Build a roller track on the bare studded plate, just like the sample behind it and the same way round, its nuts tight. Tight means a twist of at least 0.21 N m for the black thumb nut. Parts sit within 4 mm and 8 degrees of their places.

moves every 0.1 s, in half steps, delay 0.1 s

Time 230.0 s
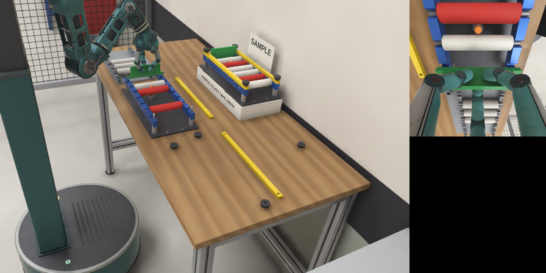C535 R449665597497600506400496506015t500482652i516509652m490506654e401642551

R500502502500500500500
hold
hold
R501500496509500502500
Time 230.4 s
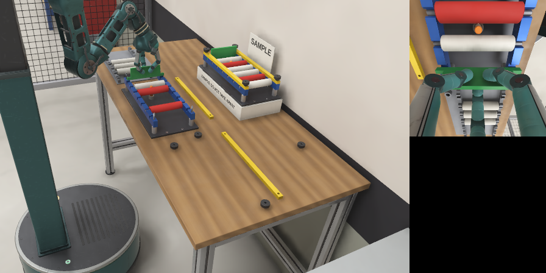C535 R449666598497600506400496506015t500482652i516509652m490506654e400642550

R501504494515502505500
R501512496511502504500
R502518498504500501500
R500520500
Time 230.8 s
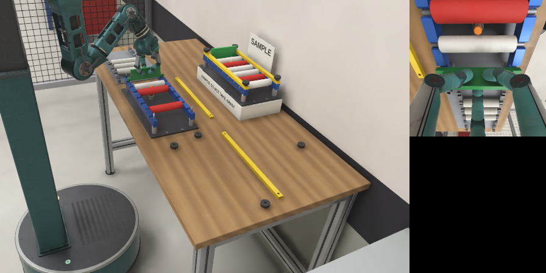C535 R450667597494599514400493507015t500482652i516509652m490506654e398642547

R500518500
R500510500
hold
hold
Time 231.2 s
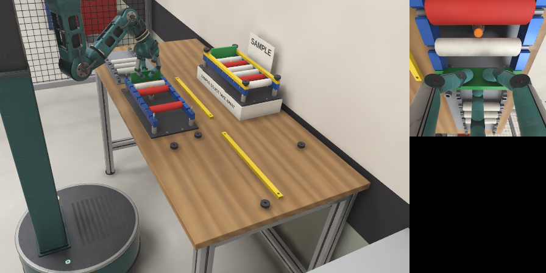C535 R450670597494599514400493506015t500482652i516509652m490506654e397642546

Rt500500501i499500500m505497498
R500500500t500501500m501500500
R500498500t500499500i501501500m499500500
R500498500t500498500i502501500m499501500
R500498500t500497499m499501499
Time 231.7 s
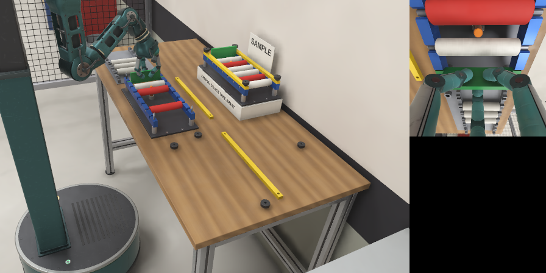C535 R450670597494599514400494506017t500481653i516509652m488507654e397642546

R500494500t500497500i503502500m498501499
R500476500t500492500i507504500m490506499
R500454500t500488500i511506500m485509499
R499428504t500491500i509505500
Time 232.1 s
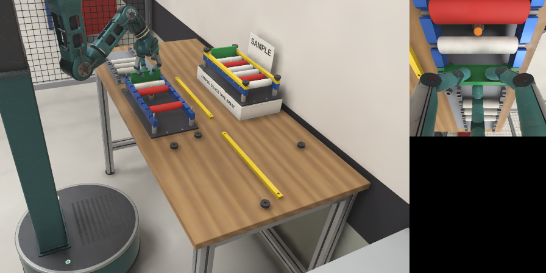C535 R449666597495599514400494506029t500476653i521512652m484509653e398642546

R495416513t500496499i504502500m492505499
R477438544498500498500
R459470576497500495500t500501500
R449502595495500495500
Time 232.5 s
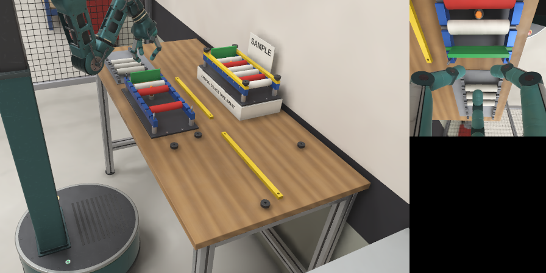C535 R446652603496599513400495507045t500469652i527516652m473515652e405641556

R447524597493500497500
R449536595490500500500
R451538594488500501500
R451538594489500498500
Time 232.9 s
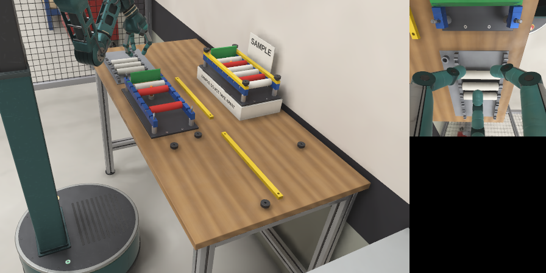C535 R435658624498600506400498507045t500470652i527515652m473516652e404639568

R450538593493500497500
R450538593493500497500
R452540590493500497500
R455546585495500497500
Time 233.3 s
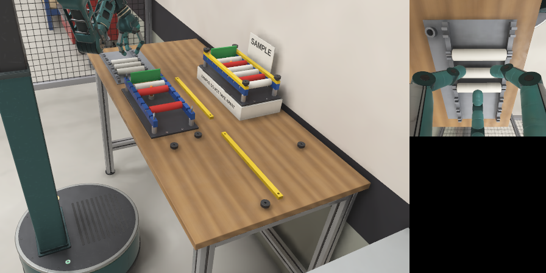C535 R424666643501600499400501507045t500470652i527515652m473516652e401634582

R461552574496500499500
R473552553
R486548530500500500500
R494530511
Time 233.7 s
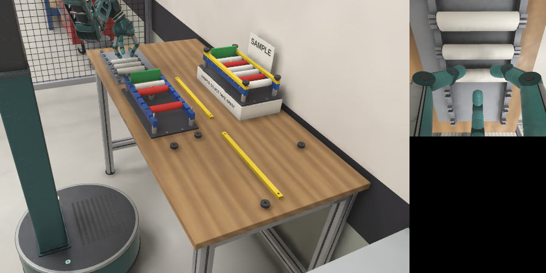C535 R417677657502600495400503507045t500470652i527515652m473516652e398626595

hold
hold
R502500498
hold
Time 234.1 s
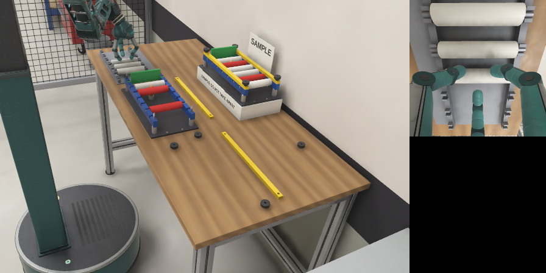C535 R417679658502600495400503507045t500470652i527515652m473516652e397625596

hold
R502508500
R502516500
R500528500
R500536500
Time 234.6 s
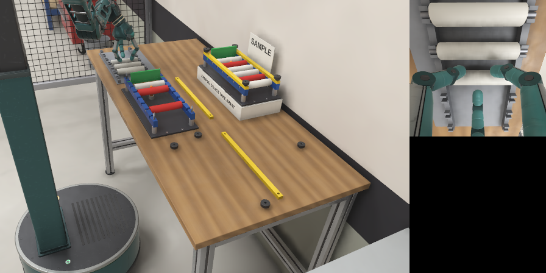C535 R417681658502600495400502507045t500470652i527515652m473516652e397626596

R500526500
hold
hold
hold
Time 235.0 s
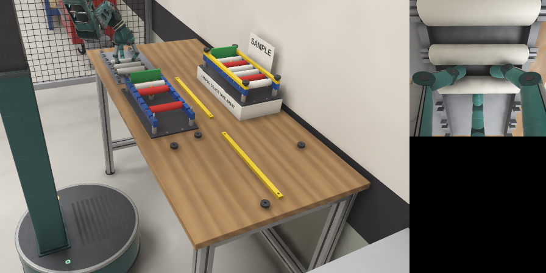C535 R417686658502600495400502507045t500470652i527515652m473516652e397626596

Rt500505500i495497500m508496500
hold
hold
Rt500503500i496498500m508495500
R500500498t500504499i495497499
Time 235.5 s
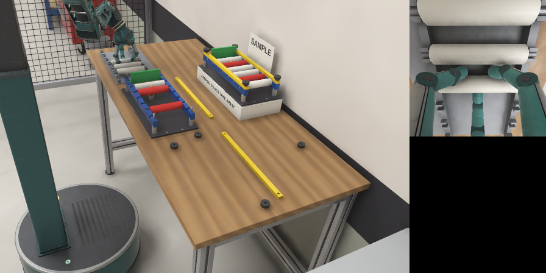C535 R417686658502600496400502507038t500473653i524514653m476514653e397626596

Rt500506499i493496499m509495499
Rt500506498i492495498m511494497
Rt500506497i492495497
hold
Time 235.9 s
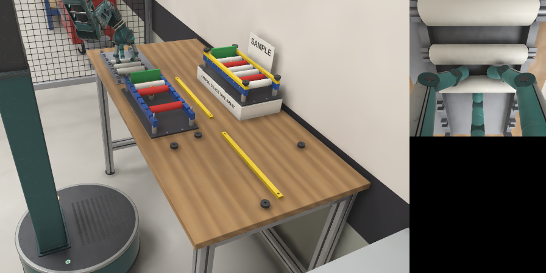C535 R417686658502600496400502507035t500475653i522513653m476514655e397626596

hold
hold
R500474500
R500444500
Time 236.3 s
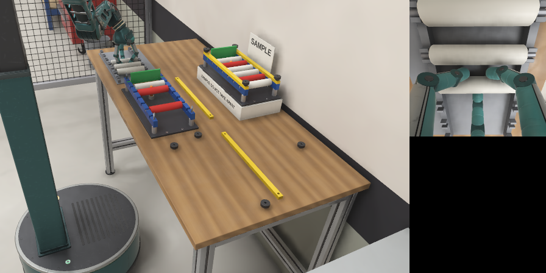C535 R417686658502600495400502507034t500476651i521512652m476514655e397626596

R503414495
R510402481
R528418449502500502500
R543446417
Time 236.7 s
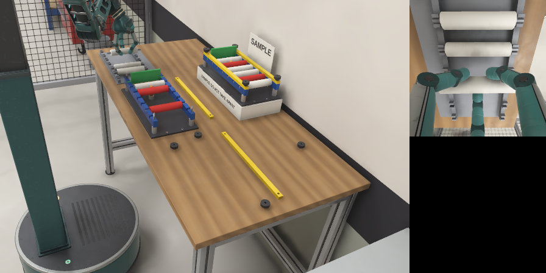C535 R418670656502600496400503507034t500477651i521512652m476514656e398626595

R554470398503500503500
R557486394503500503500
R556496392502500502500
R554498392502500502500
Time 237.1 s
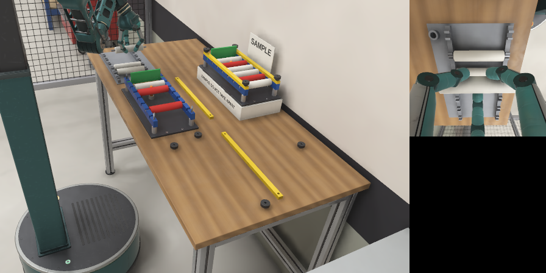C535 R428662637500600499400500507034t500477651i521512652m476514656e402635580

R556496392502500502500
R556496392502500502500
R556496392502500502500
R556496392504500501500
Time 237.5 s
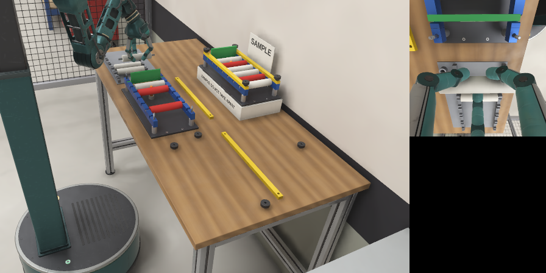C535 R440661613498600502400498507034t500477651i521512652m476514656e404640563

R555496394
R555496394502500500500
R555496394504500501500
R555500394
